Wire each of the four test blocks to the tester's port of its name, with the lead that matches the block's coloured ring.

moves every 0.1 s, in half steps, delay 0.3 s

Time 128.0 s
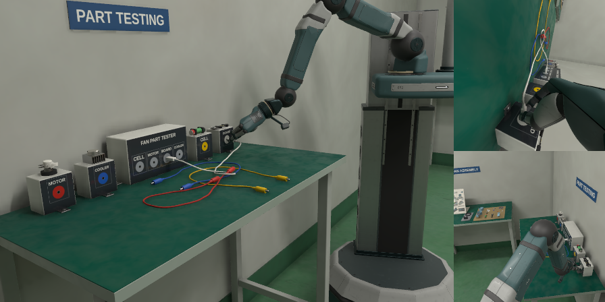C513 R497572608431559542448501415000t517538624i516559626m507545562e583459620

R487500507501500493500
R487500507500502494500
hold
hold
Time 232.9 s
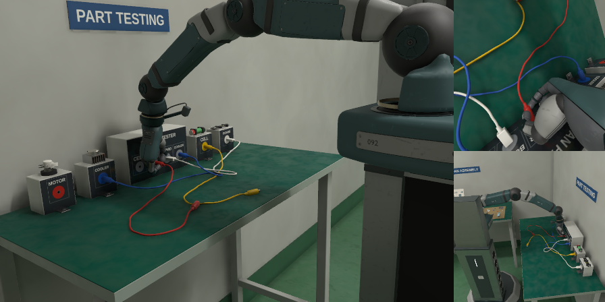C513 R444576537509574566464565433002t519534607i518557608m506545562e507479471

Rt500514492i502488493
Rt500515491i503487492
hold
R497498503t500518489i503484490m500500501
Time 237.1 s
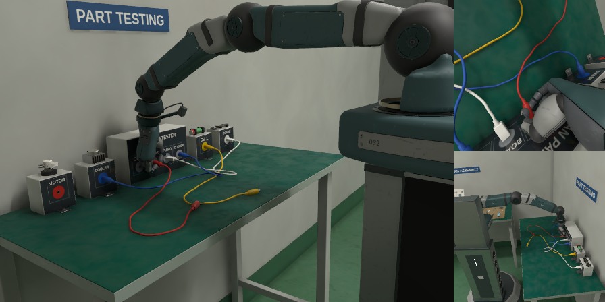C513 R441576539509574566464564432000t524536606i519557607m506545563e506486472

hold
hold
R492498509t498517489i503483489
R496500504t499506497i501494497
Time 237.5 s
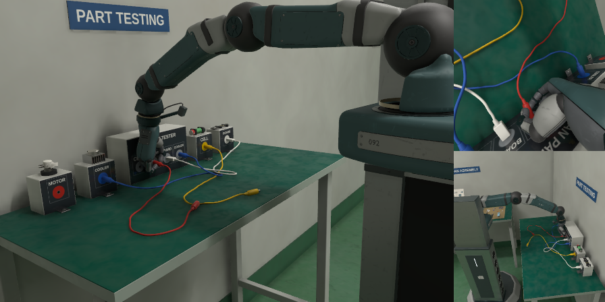C513 R441576539509574566464564432000t524536606i519557607m506545563e506487472

R497500503t500499500i500501500
R499500501t500497500i499503500
Rt499495500i499505500
Rt496492500i499509500m500499505
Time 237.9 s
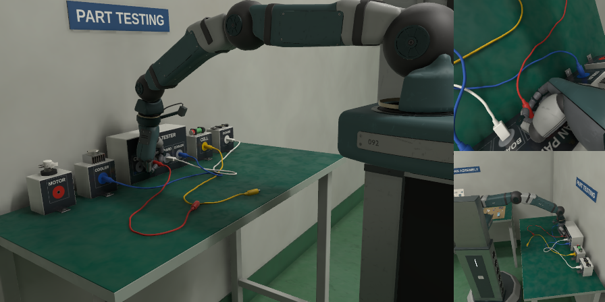C513 R441576539508574567464565433000t525536606i519557607m506545563e506484471

Rt495491501i499507500m500500506
Rt494496501m500500506
Rt496500500i500501500m500500506
Rm500499505
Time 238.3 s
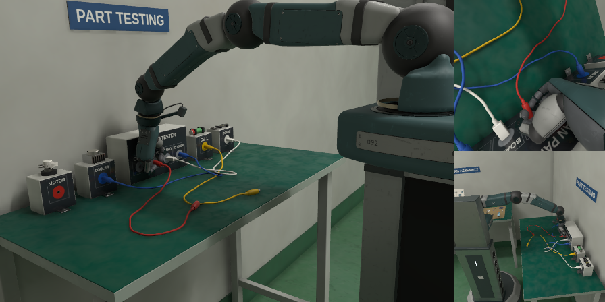C513 R441576539509574567463565433010t523529606i518564607m506545566e506485471

R501500499m500499504
R514500491
R527500484
R532500478
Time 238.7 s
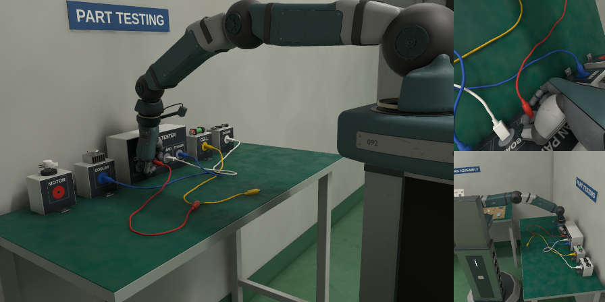C513 R441576539509574567463565433013t518527606i518566607m506544573e506484472

R531502477500502500500
R521500484
R513500493
hold
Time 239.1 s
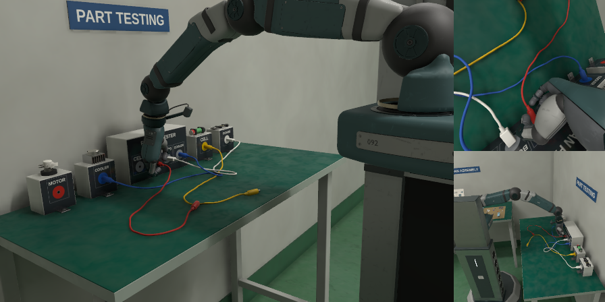C513 R447576536509574567463565433013t518528606i518566607m506544574e508474470

hold
hold
Rt499505500i500495500
hold
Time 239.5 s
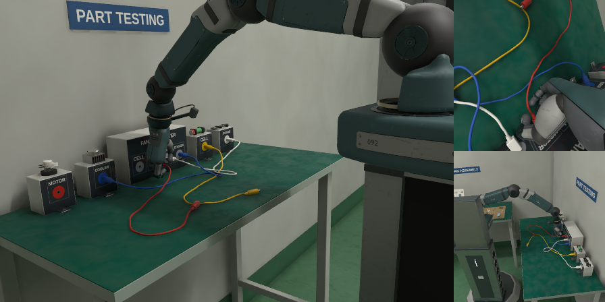C513 R449576534509574567463565433013t518528606i518566607m506544574e509472470

Rt500504500
Ri500495500
Rt500501500
Rt500502500i501495500
Rt500503500i501495500
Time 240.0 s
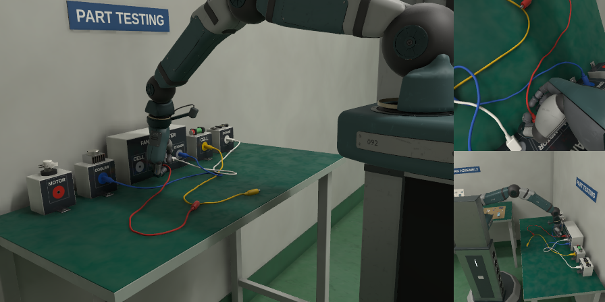C513 R449576534509574567463565433006t517532606i518562608m506544574e509472470

Rt500503500i500495500
Rt500503500i500495500
Rt500503500i500495500
Rt500503500i501495499
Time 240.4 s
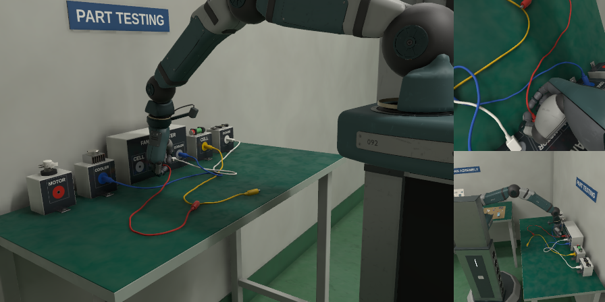C513 R449576534509574567463565433001t517534606i519556608m506544574e509472470

Rt500503500i501495499
Rt500504499i501495498
Rt500505499i500499499
Rt501508495i501492495m500500499
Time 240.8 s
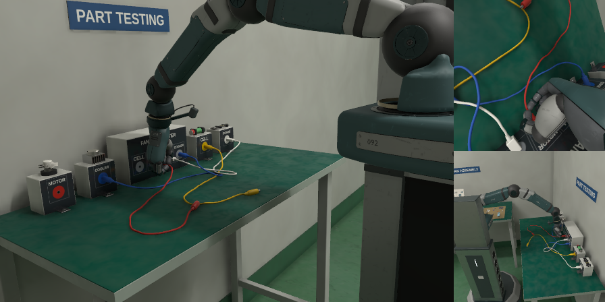C513 R449576534509574567463565433000t517537607i519552608m506544574e509472470

Rt502515490i503485489m500500497
Rt503521485i504480484
Rm500500497
Rm500500497
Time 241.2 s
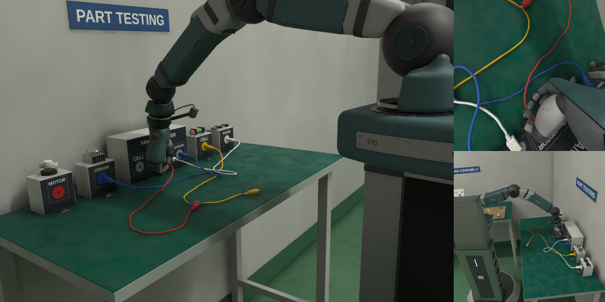C513 R449576534509574567463565433000t518539606i522550607m506544573e509472470

Rm500500497
Rm500500497
Rm500500497
Rm500500497
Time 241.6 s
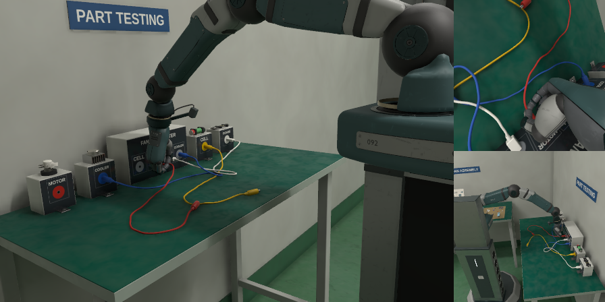C513 R449576534509574567463565433000t518539606i520549607m506544569e509472470

R499498501m500500497
R497498503m500500497
R496498504
R494498506m500501498
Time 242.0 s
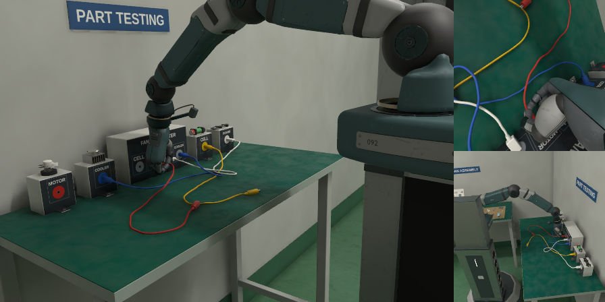C513 R449576534509574567463565433000t518539606i520549607m507544566e509473470

R493500507
R492500509
R489498509
R489498509
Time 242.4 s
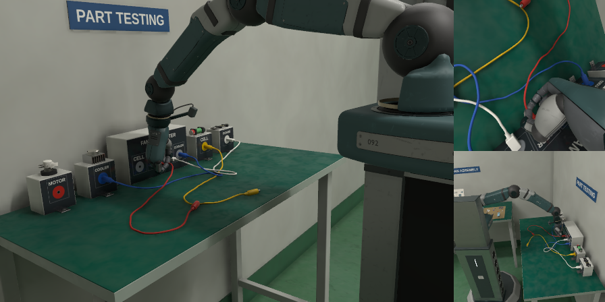C513 R449576535509574566463565433000t518540606i520549606m507545563e509474471

R489496506i504483487
R487494504
R489496509
R492496514
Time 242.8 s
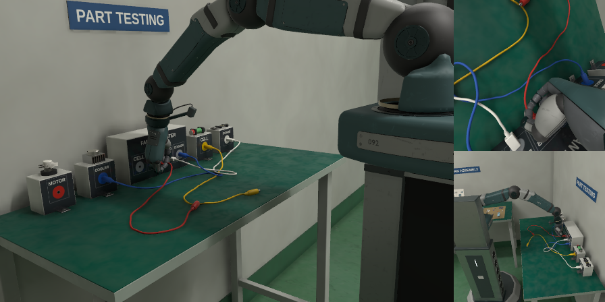C513 R448576535509574566463565433000t518540605i520549606m507545563e508475471

R492500514
R490504513
R487504510
R486504506
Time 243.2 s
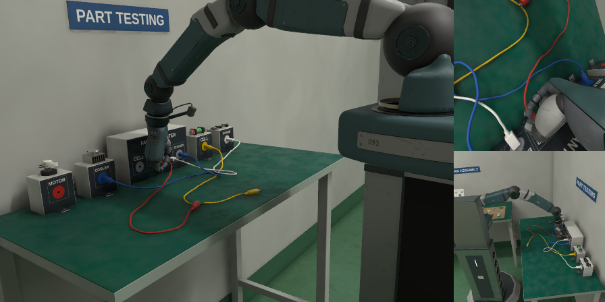C513 R448576536509574566463565433000t518540605i520549606m507545563e508475471

R484502504500500500500t502520488
R484498504
R486498509
R490498513
